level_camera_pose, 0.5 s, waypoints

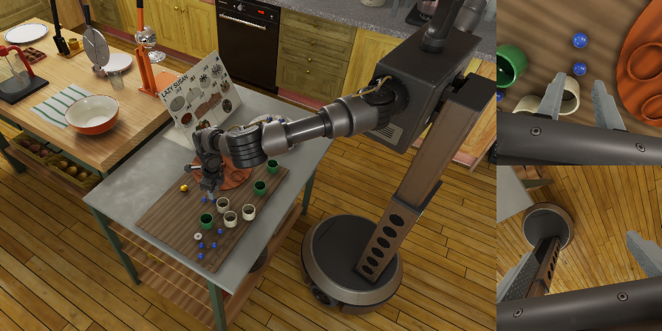R 635 638 1441, 0 100 0, 68 0 73, 110. L -133 1064 809, 0 100 0, 34 0 94, 33. Base. Camera 1138, 0 75 67, 100 0 0
R659659610500600500568500573110 L467766452500600500534500594033 B500500500

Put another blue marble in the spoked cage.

L467778452
